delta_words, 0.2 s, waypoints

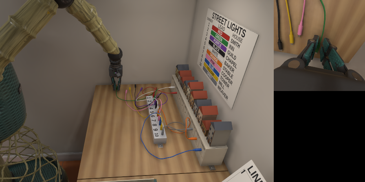R -123 686 1083, -1 100 3, -100 -1 0, 17. Base. Camera 718, 1 55 83, 100 -1 0

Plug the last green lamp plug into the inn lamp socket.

R down 5 tipaway 0
